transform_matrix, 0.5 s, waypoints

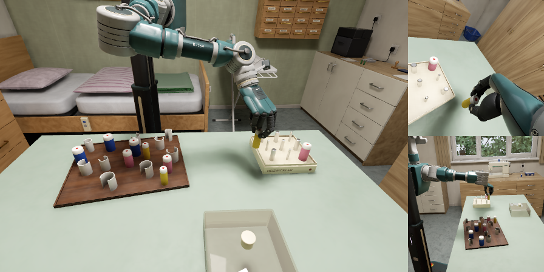R 514 -435 166, 0 0 -100, 75 -66 0, 15, tips 15 31 124, 24 62 126, 7 62 124, -10 43 56, -22 42 51. Base. Camera 473 -997 487, -19 82 -54, 97 24 3
matrix: 0.661 0.750 0.001 0.514 0.750 -0.661 0.003 -0.435 0.002 -0.001 -1.000 0.166; gripper: 0.015; thumb: 0.015 0.031 0.124; index: 0.024 0.062 0.126; middle: 0.007 0.062 0.124; ring: -0.010 0.043 0.056; little: -0.022 0.042 0.051
base: 0.000 0.000 0.000

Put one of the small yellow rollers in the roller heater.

matrix: 0.661 0.750 0.005 0.630 0.750 -0.661 -0.001 -0.376 0.002 0.004 -1.000 0.167; gripper: 0.001; thumb: 0.017 0.041 0.122; index: 0.022 0.055 0.123; middle: 0.006 0.059 0.123; ring: -0.011 0.043 0.055; little: -0.021 0.041 0.052
